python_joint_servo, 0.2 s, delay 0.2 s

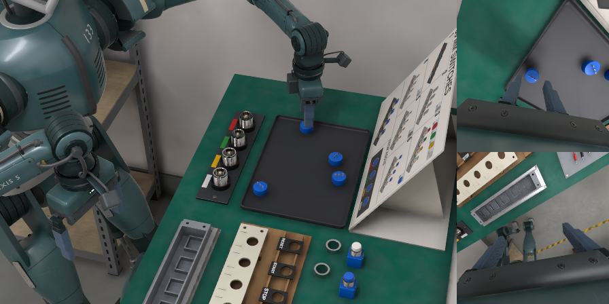R joints 107 59 -84 116 108 -104 60, 379 -243 240, 0 0 -100, 0 -100 0, 110. L joints 65 71 -69 102 82 -89 69, 431 386 56, 0 0 -100, 64 -77 0, 41. Torso joints 388. Base. Camera 1076 -783 1195, -44 58 -68, 82 57 -4
right.servo_j([1.875, 1.029, -1.469, 2.029, 1.880, -1.820, 1.048])
right.gripper.move(0.110)
left.servo_j([1.143, 1.242, -1.206, 1.780, 1.432, -1.556, 1.207])
left.gripper.move(0.041)
torso.move(0.388)
base.move(0.000, 0.000, 0.000)

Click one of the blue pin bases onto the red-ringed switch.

left.servo_j([1.135, 1.241, -1.210, 1.772, 1.423, -1.545, 1.202])
